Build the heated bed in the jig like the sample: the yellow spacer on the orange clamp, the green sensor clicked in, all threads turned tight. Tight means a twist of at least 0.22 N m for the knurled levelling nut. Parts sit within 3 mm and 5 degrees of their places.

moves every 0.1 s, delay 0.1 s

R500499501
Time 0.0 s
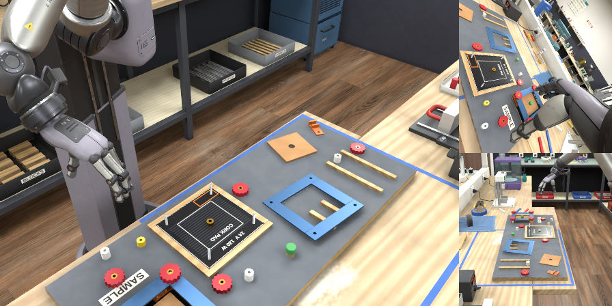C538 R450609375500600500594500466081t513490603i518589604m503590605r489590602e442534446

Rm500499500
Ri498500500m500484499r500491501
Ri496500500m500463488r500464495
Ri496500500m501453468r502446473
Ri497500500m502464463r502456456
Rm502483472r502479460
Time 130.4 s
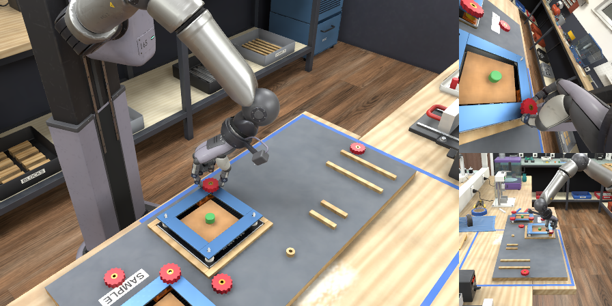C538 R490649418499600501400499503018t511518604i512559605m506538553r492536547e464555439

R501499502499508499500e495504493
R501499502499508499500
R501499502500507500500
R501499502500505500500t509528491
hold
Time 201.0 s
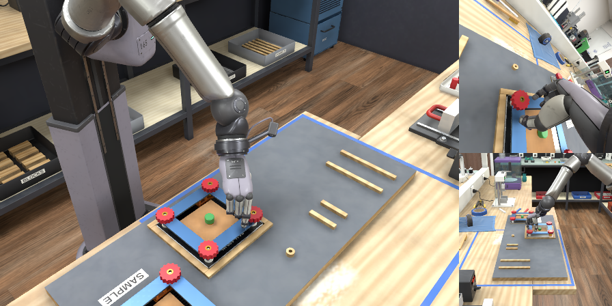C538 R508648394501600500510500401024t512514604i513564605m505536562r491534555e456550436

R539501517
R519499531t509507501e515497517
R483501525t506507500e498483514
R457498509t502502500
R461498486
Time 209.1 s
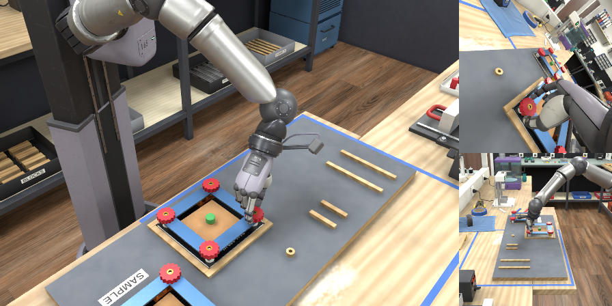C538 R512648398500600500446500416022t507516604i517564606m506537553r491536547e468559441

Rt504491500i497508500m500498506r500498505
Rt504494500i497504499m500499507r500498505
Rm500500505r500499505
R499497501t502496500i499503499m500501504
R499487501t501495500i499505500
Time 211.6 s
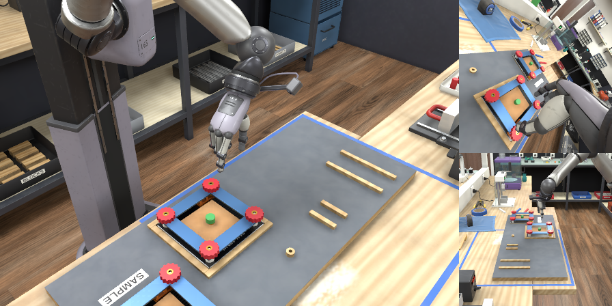C538 R501623408500600500446500416041t512503604i513576605m506537562r491533555e452539447

done
